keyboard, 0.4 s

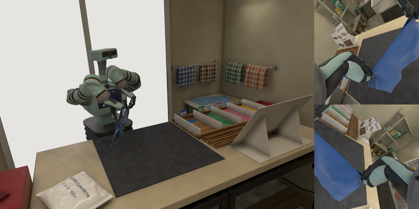R -193 362 903, 1 100 0, 99 -1 -13, 0, tips 13 28 105, 18 39 104, 3 37 104. L -170 362 1087, -12 99 4, -96 -13 26, 0, tips 13 -28 104, 18 -38 104, 3 -37 105. Base. Camera 589, -2 31 95, 100 5 0

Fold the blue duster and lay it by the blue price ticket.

R> d8 r3 w3 L> d7 r2 w2 B 22 58 9.2
